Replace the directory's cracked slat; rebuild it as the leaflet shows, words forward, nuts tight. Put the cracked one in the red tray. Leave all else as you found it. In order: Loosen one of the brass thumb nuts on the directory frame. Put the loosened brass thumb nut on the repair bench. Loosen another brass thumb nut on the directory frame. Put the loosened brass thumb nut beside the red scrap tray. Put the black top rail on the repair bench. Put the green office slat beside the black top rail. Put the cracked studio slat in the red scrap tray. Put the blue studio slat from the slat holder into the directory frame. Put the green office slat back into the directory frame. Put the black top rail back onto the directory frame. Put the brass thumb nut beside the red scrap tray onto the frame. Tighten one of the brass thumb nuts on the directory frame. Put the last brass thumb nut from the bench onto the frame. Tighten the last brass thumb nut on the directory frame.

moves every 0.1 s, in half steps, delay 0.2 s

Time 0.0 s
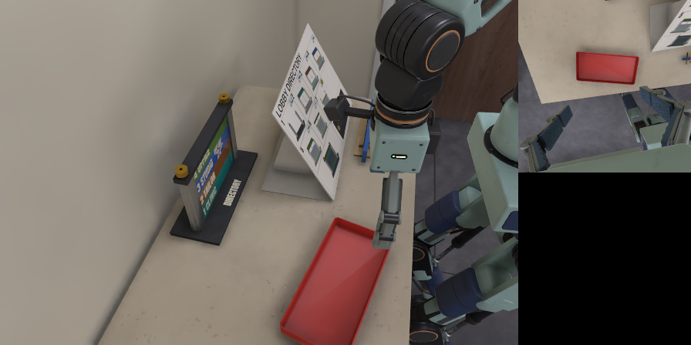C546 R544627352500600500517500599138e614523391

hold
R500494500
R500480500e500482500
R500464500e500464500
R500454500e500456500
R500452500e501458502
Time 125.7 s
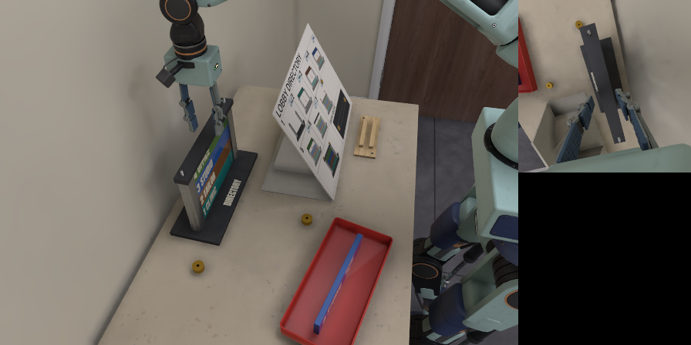C546 R467644430499600500404499529050e550550422

R594500455
R596508451499502498497
R595518452499502498497
R595528452
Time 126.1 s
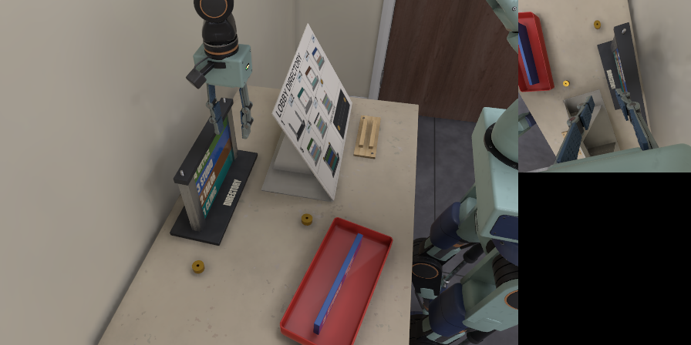C546 R484641421499600500405499530050e562535420

R590538457
R584548458499502498500
R575562463
R567574468
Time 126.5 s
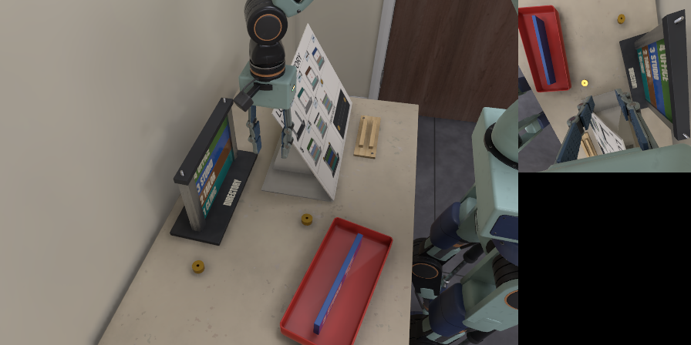C546 R505649411499600500405499531050e573525415

R553586473499502498500
R541594479
R528596484
R517590490
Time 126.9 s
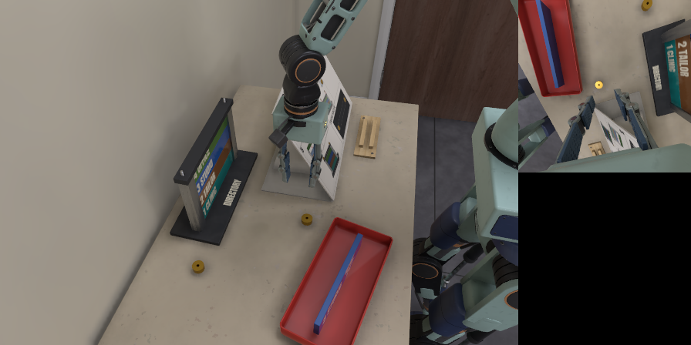C546 R518666404500600500406500533047e571525413

R509568495
R503546498
R502524499
hold
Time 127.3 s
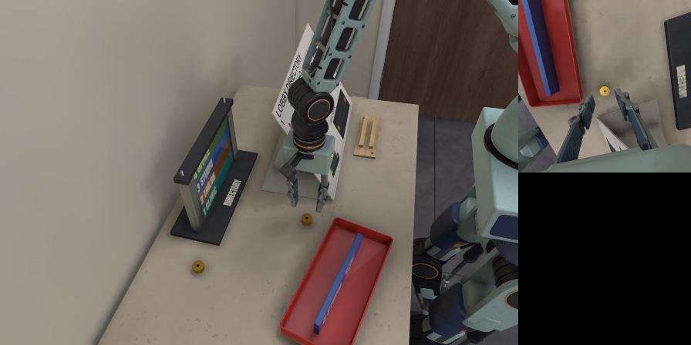C546 R521684402500600500406500533047e559534412

hold
hold
hold
hold
hold
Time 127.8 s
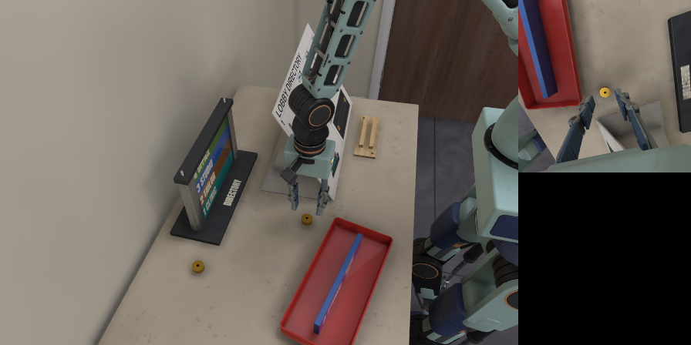C546 R521686402500600500406500533047e557536411

R501512502500500500497
R499526503
R499536503500500500495
R501540502
R501534502
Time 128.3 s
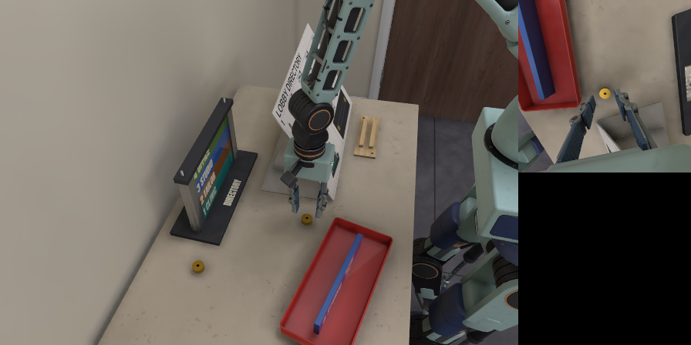C546 R521689403500600500406500533043e555538411

R501528502
R500522500
R500518500
R500510500
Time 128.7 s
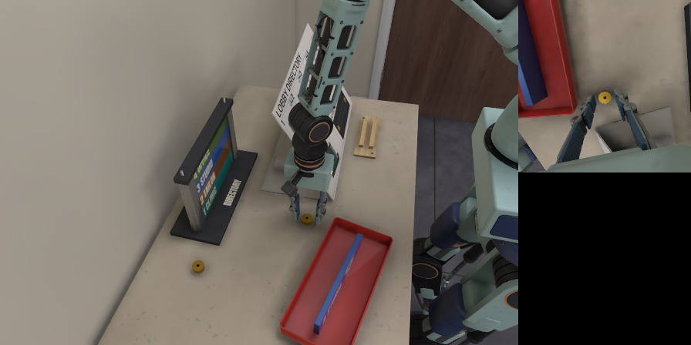C546 R522697403500600500406500533042e550544410

hold
hold
R500500500500500500460
R500500500500500500460
R500500500500500500460
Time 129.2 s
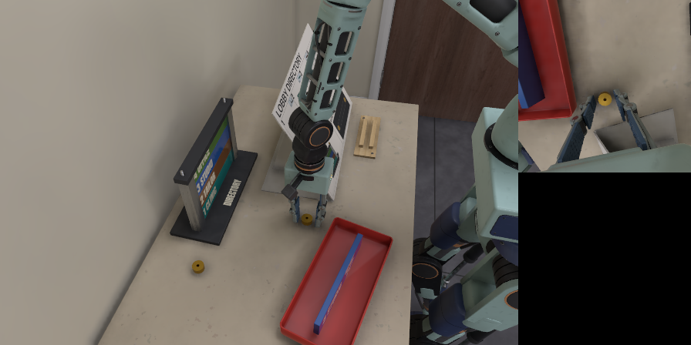C546 R522698403500600500406500533042e548545409

R500500500500500500464
hold
hold
hold
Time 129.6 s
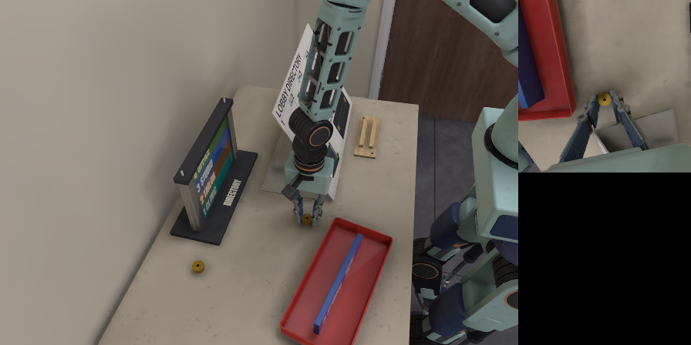C546 R522698403500600500406500533025e548545409

hold
R500480500
R498458501
R496430500
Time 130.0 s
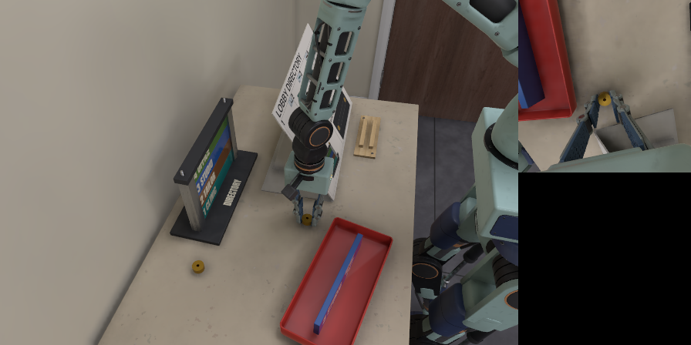C546 R522698403500600500406500533025e548545409

R494412501500496500500
R488400507500492500500
R482398508499490498500
R475400512499486498500
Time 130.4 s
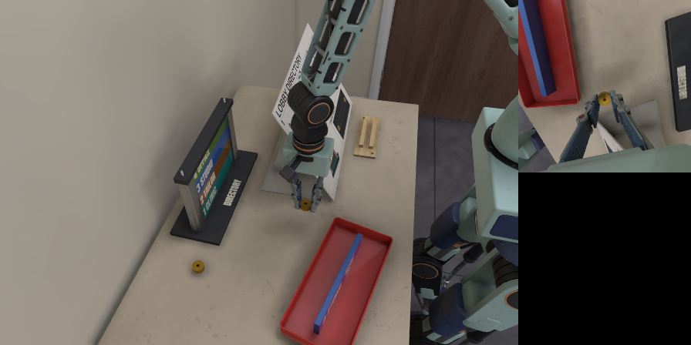C546 R520682403499600501405499531025e557535411

R467402514499484498500
R458408519499484498500
R450412525500484500500
R442418532500482500500
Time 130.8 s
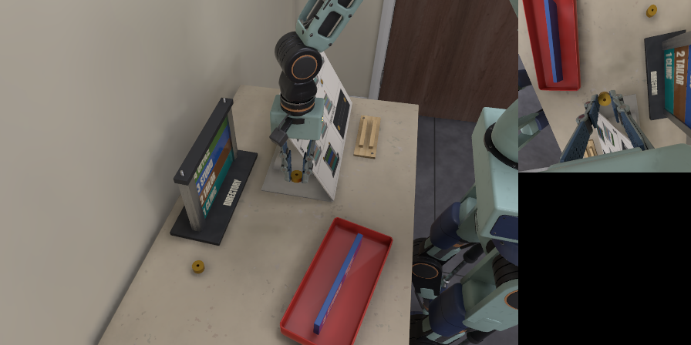C546 R514660406500600500402500521025e571525415

R437424539500482500500
R431434550500484500500
R430442555500484500500
R431454566500484500500
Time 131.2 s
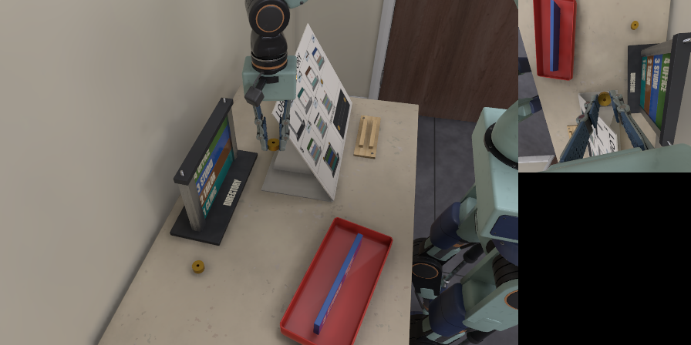C546 R502642413500600500400500508025e575524417

R433462574501482502500
R438472582501482502500
R443478587501484502500
R451488593501486502500
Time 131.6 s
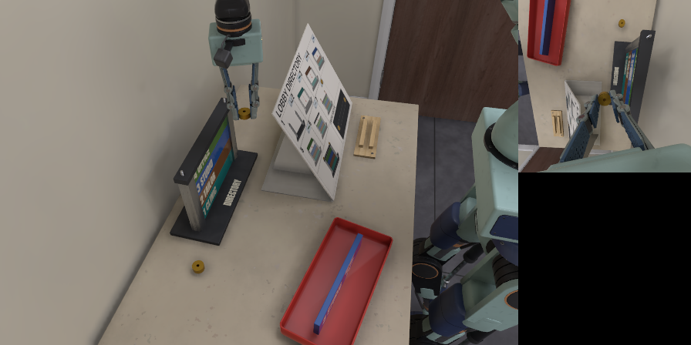C546 R488632428501600500400500495025e570530423

R459494596501486502500
R467498594501490502500
R476502589503494501500
R485508568503496501500
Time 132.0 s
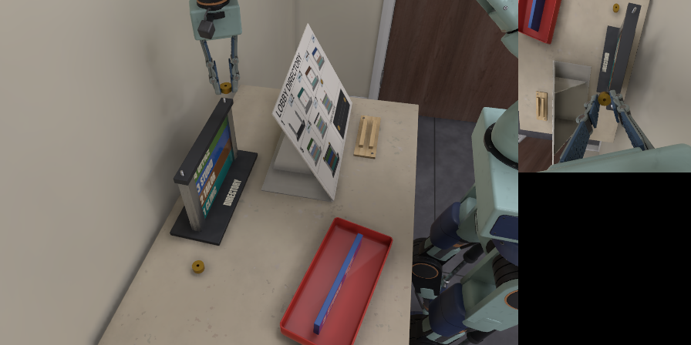C546 R478629448500600499401500484025e563542431

R492510543
R496506521
hold
hold
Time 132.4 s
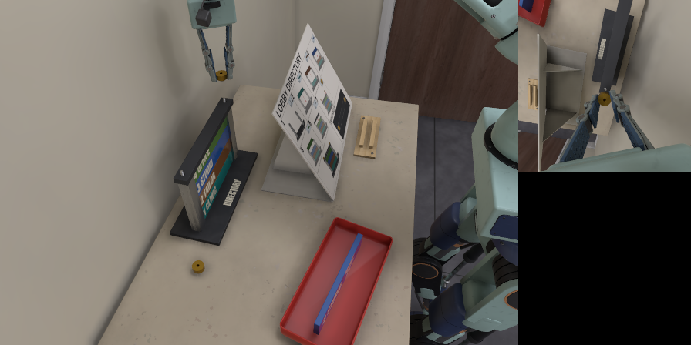C546 R475631461500600500402500481025e558551435

hold
hold
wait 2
R500516500
R500532500
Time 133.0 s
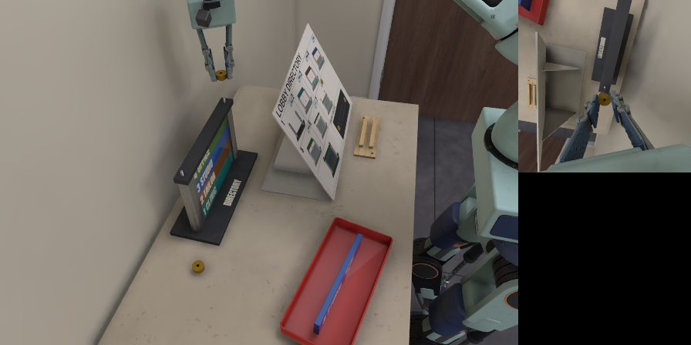C546 R475631462500600500402500481025e558552435

R498546501e499518514
R499548498
R499540498
R500526500
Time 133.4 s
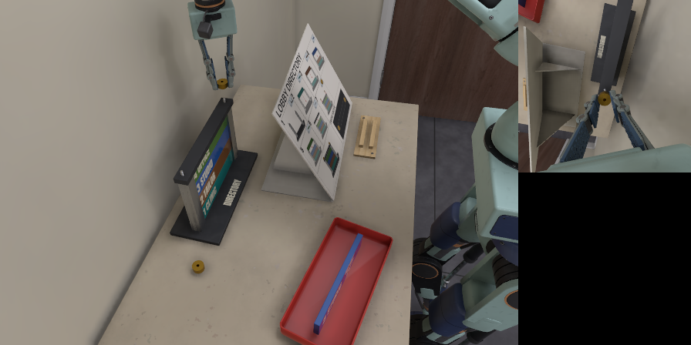C546 R475638462500600500402500481025e557554437

R500518500
R502516499
R500514500
R500514500
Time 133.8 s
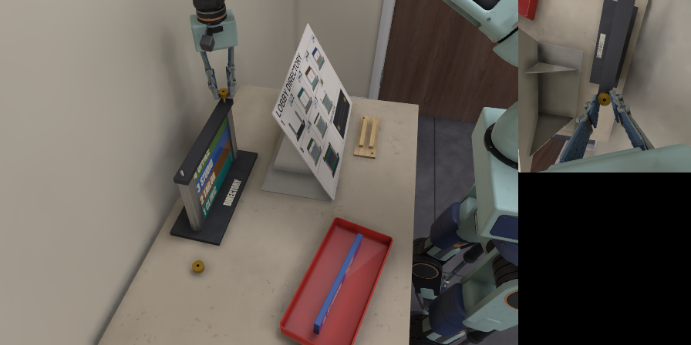C546 R474644462500600500402500481025e557556438

hold
hold
hold
hold
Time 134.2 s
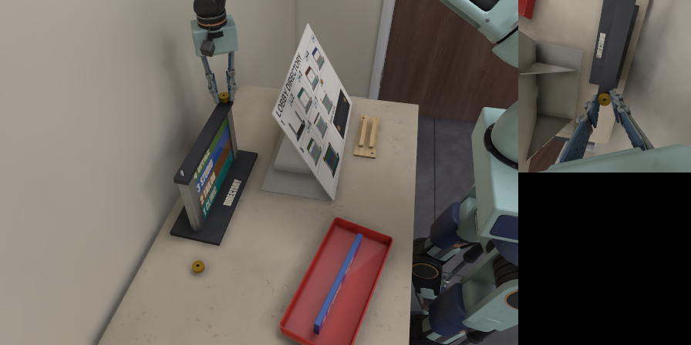C546 R474647461500600500402500481025e556557438

R503500501
R503502501
R503504501
R501500502
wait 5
R503500501500536500500
R503500501500576500500
R503500501500600500500
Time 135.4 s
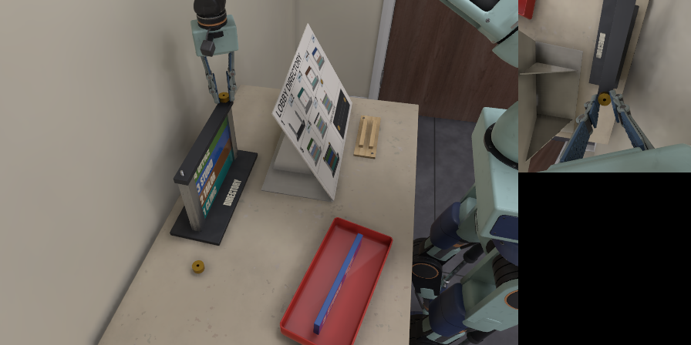C546 R474647461500600500401500484025e556557438

R503500501500612500500
R503500501500618500500
R503500501500618500500
R503500501499618498500
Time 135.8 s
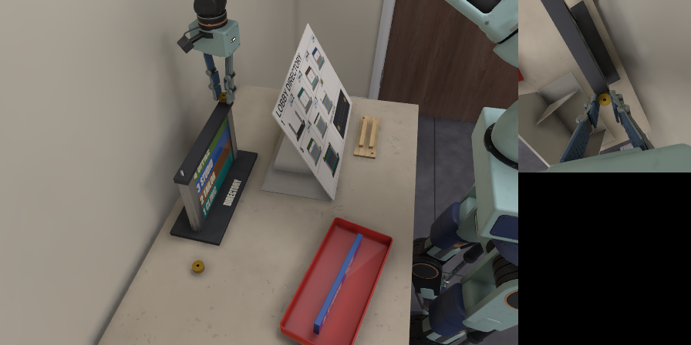C546 R474646461500600500419500558025e555555435

R503500501499620498500
R503500501500620500500
R503500501500620500500
R503500501499618498500e492500486
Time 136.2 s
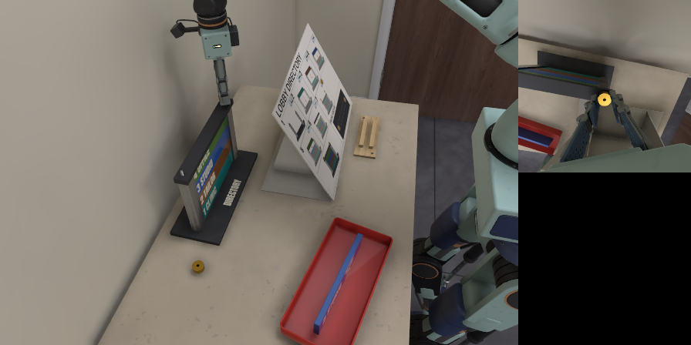C546 R474646461500600500495500600025e553553430

R503502501499620498500
R503502501500620500500
R503502501500620500500
R503502501500618500500
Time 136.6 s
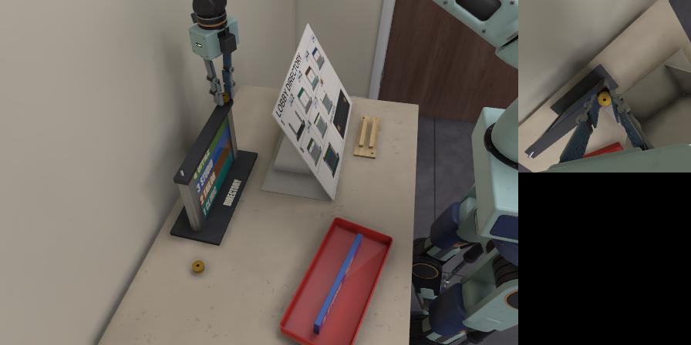C546 R474646461500600500575500566025e551552426

R503502501500616500500
R503502501500608500500
R503502501500590500512
R503502501500552500500
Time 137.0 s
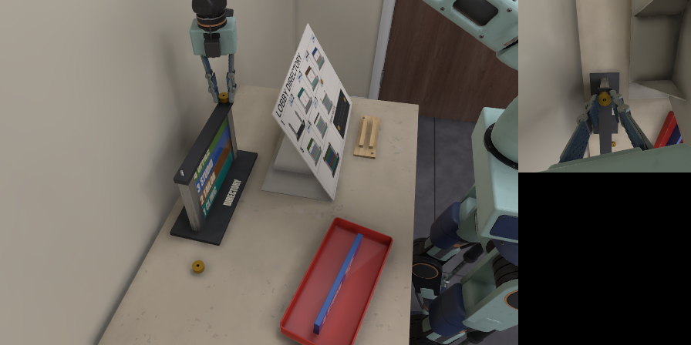C546 R474646461500600500599500485025e548552421

R503502501500518500500
hold
R497500499500496500500
R497500499500476500500
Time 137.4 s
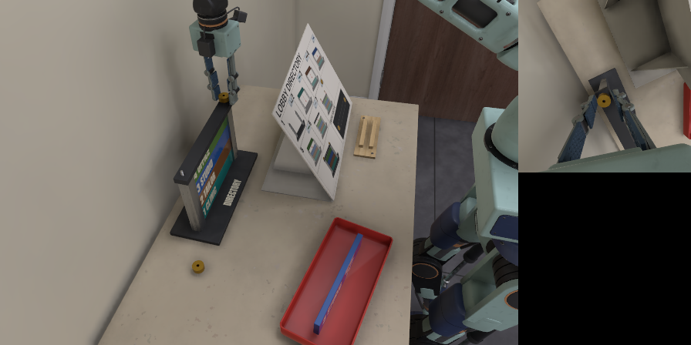C546 R475647461500600500589500454037e547552419

R500500500500450500500
R501498502500420500500
R500498500500398500500
R500500500500390500500
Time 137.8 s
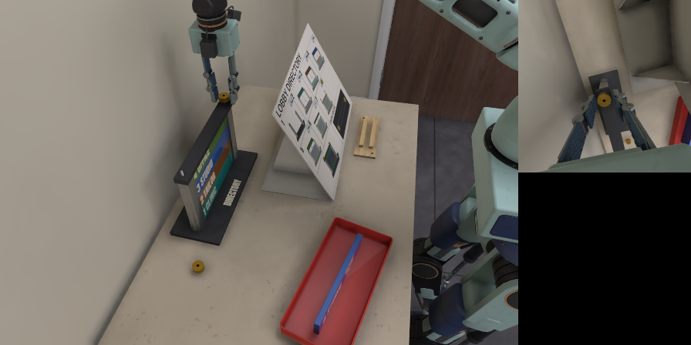C546 R474647461500600500598500480037e548552420

R500500500500386500500
R500500500498384501500
R500500500500386500500
R500500500500388500500
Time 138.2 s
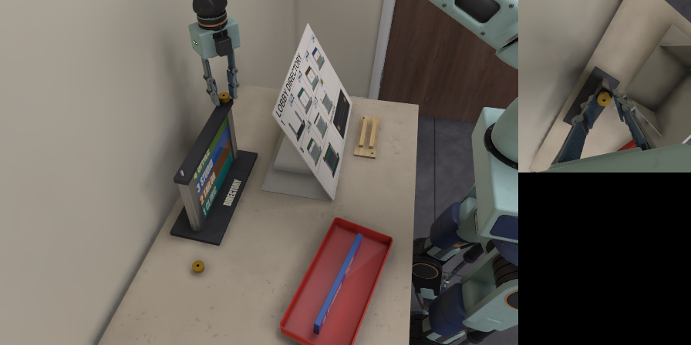C546 R474646461500600500579500561037e550552424

R499500498500388500500e513506527
R501498502500386500500
R501498502500384500500
R500500500500386500500
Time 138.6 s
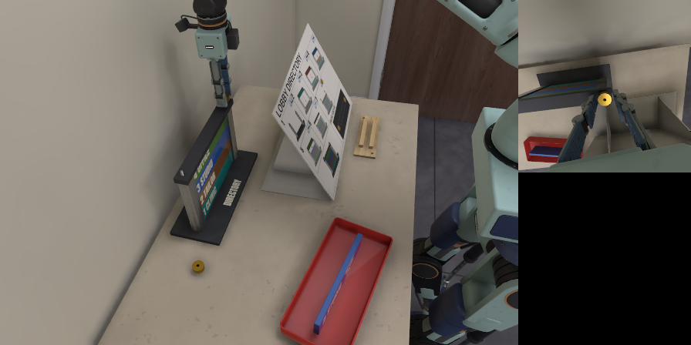C546 R474647461500600500505500600037e552553429

R499500498500386500500
R500500500500386500500
R500500500500386500500
R501500502501384502500
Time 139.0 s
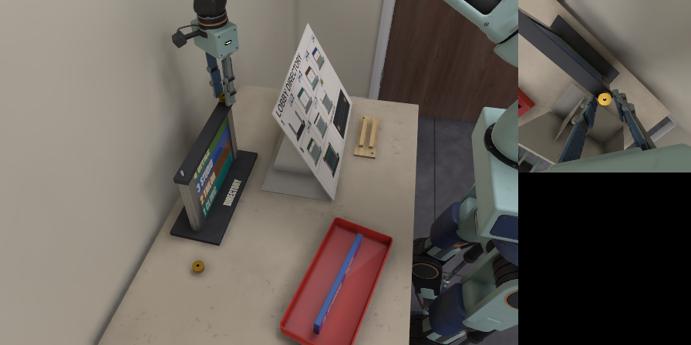C546 R474646461500600500427500568037e554555433

R500498500501388502500
R500498500500410500500
R500500500500436500479
R500502500500466500500
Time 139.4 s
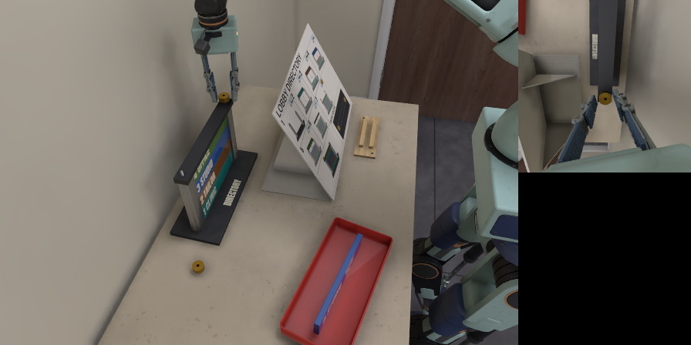C546 R475646461500600500400500491037e556556437

R500500500500490500500
hold
hold
hold
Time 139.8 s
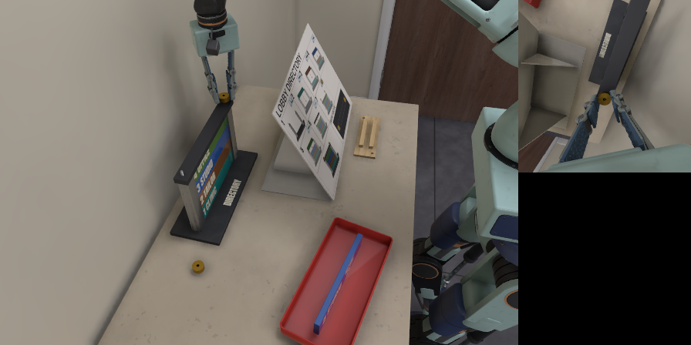C546 R474646461500600500405500469026e557557438

R503500501500506500500
R503500501500526500500
R502500499499550498500
R502500499499580498500
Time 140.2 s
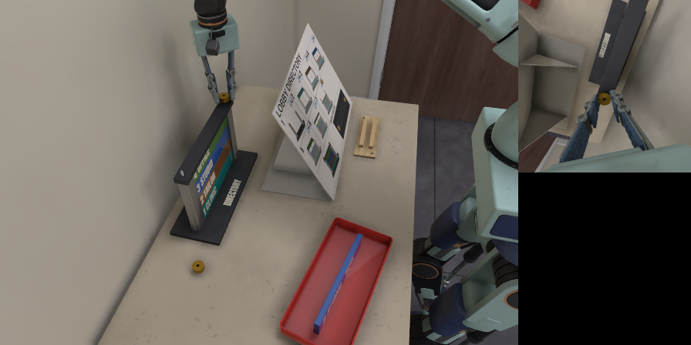C546 R474646462499600500404499473025e557557438

R502500499499604498500
R502500499499612498500e493496488
R502500499499614498500
R502500499499616498500
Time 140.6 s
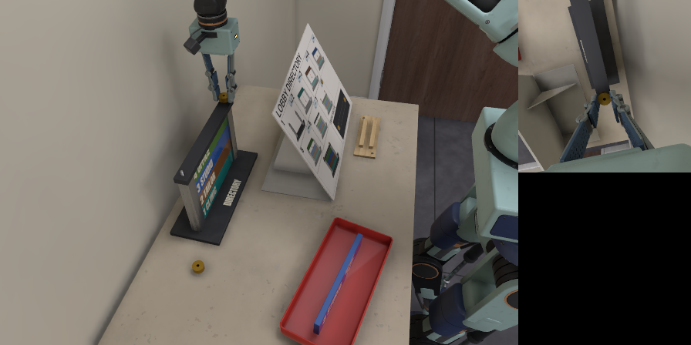C546 R474646462500600500407500536025e555555436

R502500499499616498500
R500502500499614498500
R500502500499614498500
R501502502499612498500
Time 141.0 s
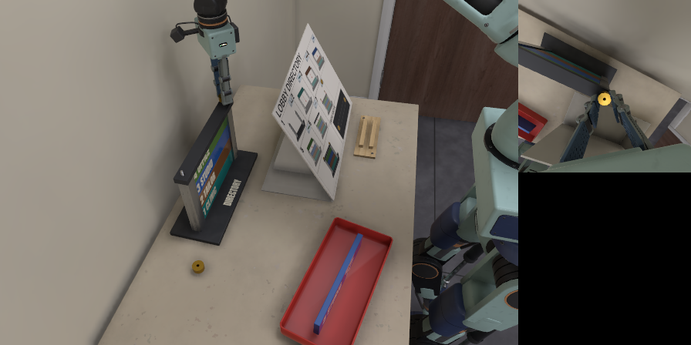C546 R474646461500600500469500595025e554553432

R501502502500614500500
R501502502500614500500
R501502502500614500500
R501502502500614500500
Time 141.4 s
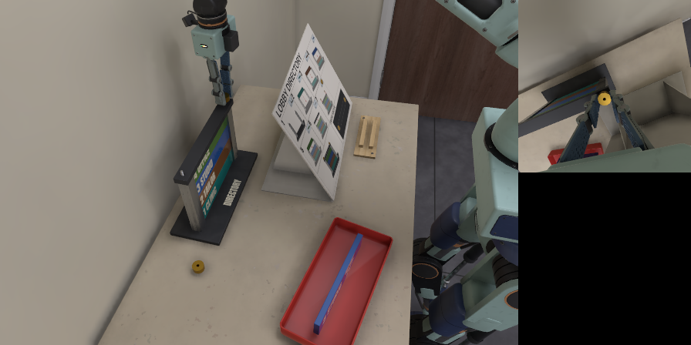C546 R474646461500600500553500585025e552552427

R502502503500616500500
R502502503500614500500
R502502503500610500500
R502502503500592500500e496502493
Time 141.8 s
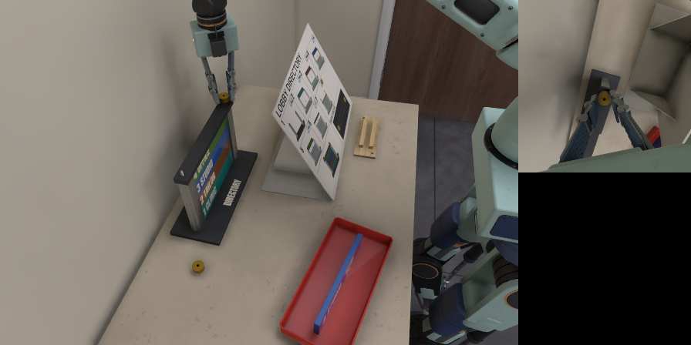C546 R474646461500600500599500515025e549552422

R504502503500566500500
R505502504500534500500
hold
R505502504500502500500
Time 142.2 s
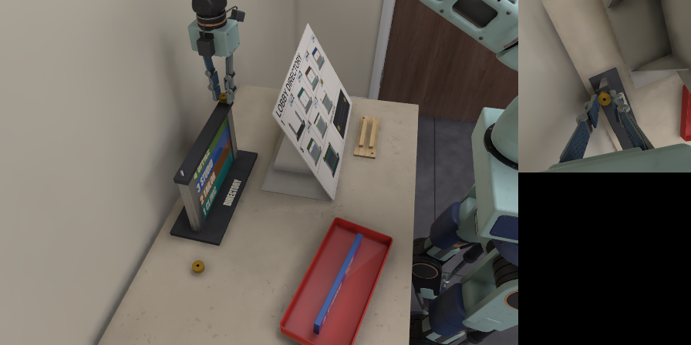C546 R474646461500600500590500456025e548552420

hold
R500500500
hold
hold
hold
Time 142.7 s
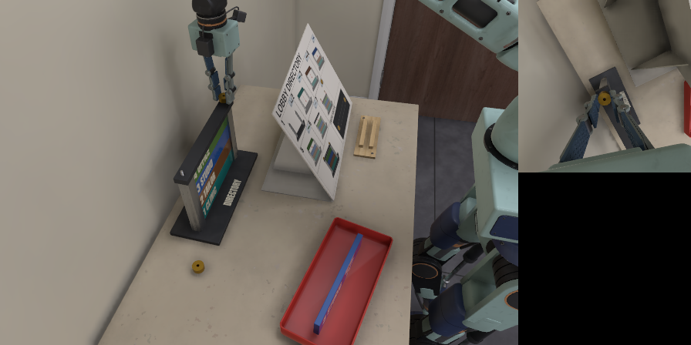C546 R474646461500600500589500454025e548552420

R501500502500498500512
hold
R500500500500500500500
hold
R499500498500498500500
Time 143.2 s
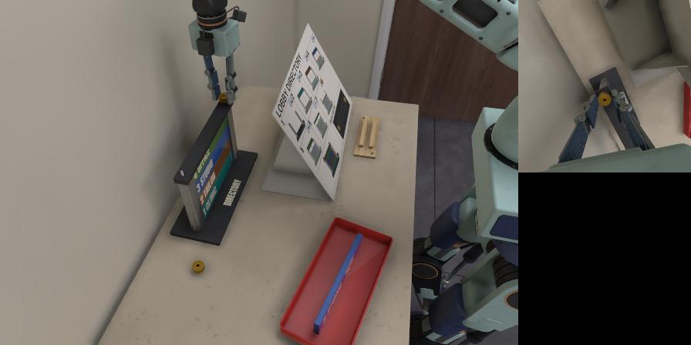C546 R474646461500600500589500454036e548552420

R501500502500480500500
R504502503500456500500
R504502503500426500500
R500500500500402500500
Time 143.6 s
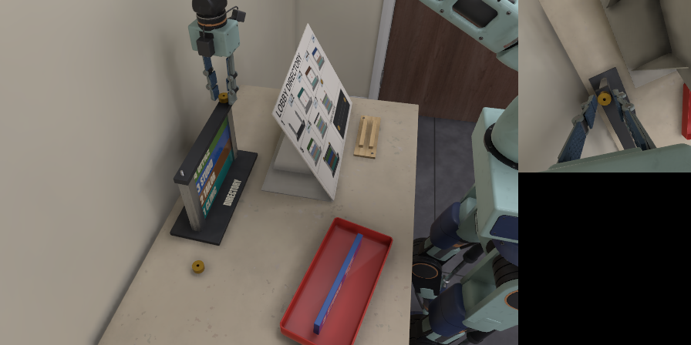C546 R474646461500600500592500460037e548552420

R500500500500388500500
R500500500500386500500
R500500500500384500500
R500500500500388500500
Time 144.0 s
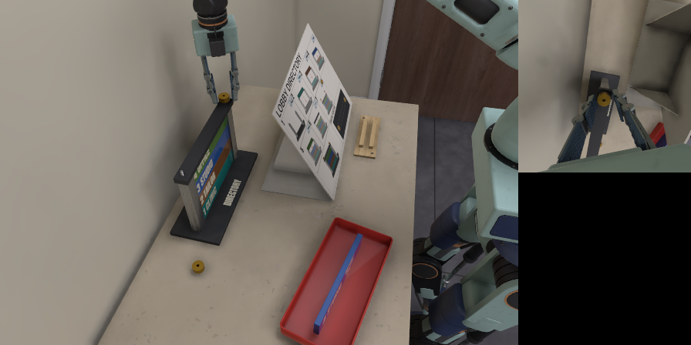C546 R474646461500600500596500527037e550552424

R500500500500386500500
R500498500500386500500
R500498500500386500500
R500500500501386502500
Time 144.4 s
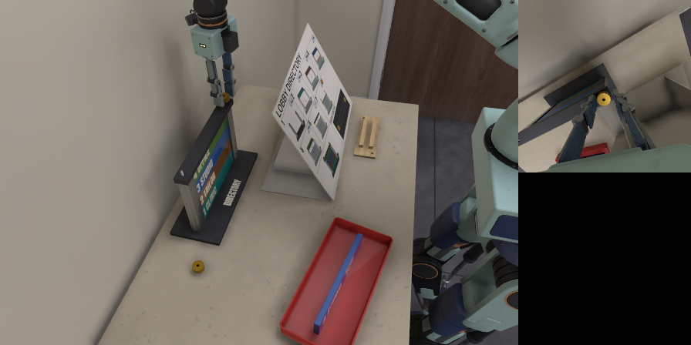C546 R475647461500600500541500591037e552553428

R499500498501384502500
R500500500500386500500
R500500500500386500500
R500500500500388500500e511512524
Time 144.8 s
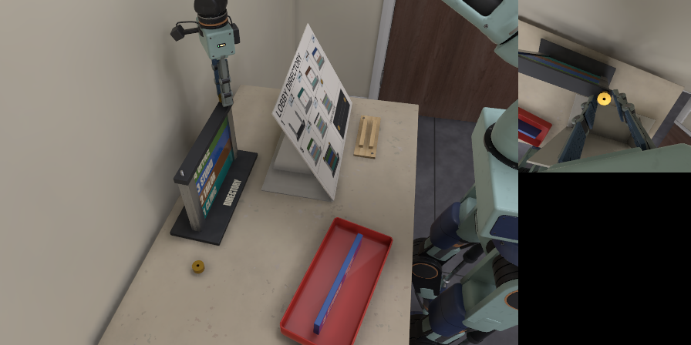C546 R475646461500600500457500590037e554553432

R500500500500386500500
R500500500500386500500
R500500500500406500500
R500500500500430500479
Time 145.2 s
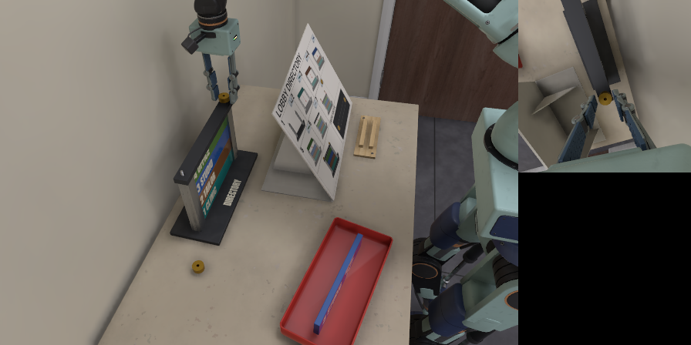C546 R475646461500600500403500524037e556556436

R501500502501460502500
R500500500
R499498498500498500500
hold
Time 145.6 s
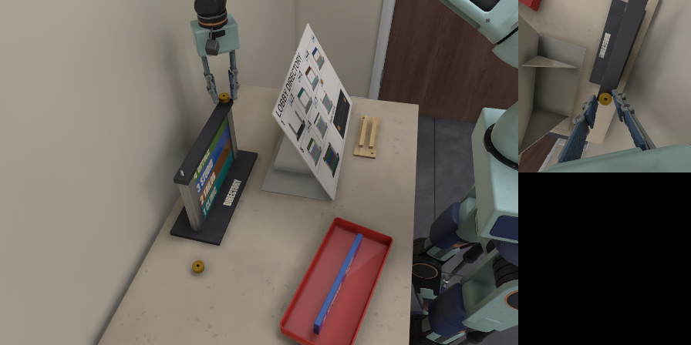C546 R475646462500600500405500470030e557557439

hold
R503498501500502500500
R503500501499520498500
R503500501499546498500
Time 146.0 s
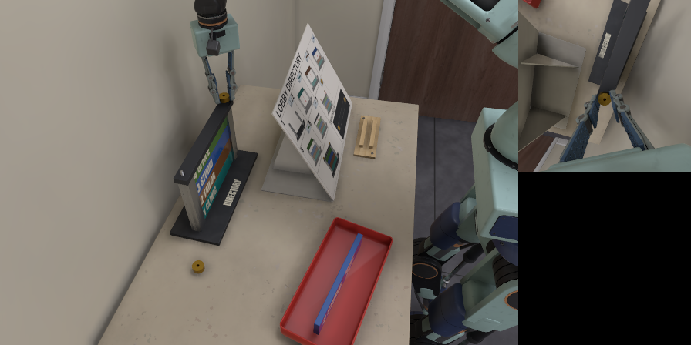C546 R474646461500600500405499469025e557557439

R503500501499574498500
R503500501499600498500
R503500501499612498500
R503500501499616498500
